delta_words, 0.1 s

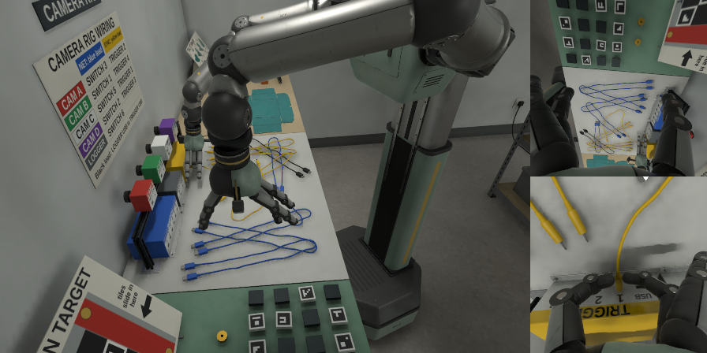R -324 750 1047, -11 99 -6, 8 -5 -100, 9, tips 0 -14 129, 23 101 131, 0 12 131, -23 100 131. L -73 457 441, -1 100 0, -100 -1 -6, 126, tips 0 76 145, 23 -102 129, 0 -74 147, -23 -102 129. Base. Camera 791, -3 62 78, 100 5 0

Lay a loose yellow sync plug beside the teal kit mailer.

R right 28 up 21 away 3 tipaway 0 open 3t500499500i500501499m500502500r500502498 L right 0 tipaway 0t500500500i500500501r500500501 B500500500
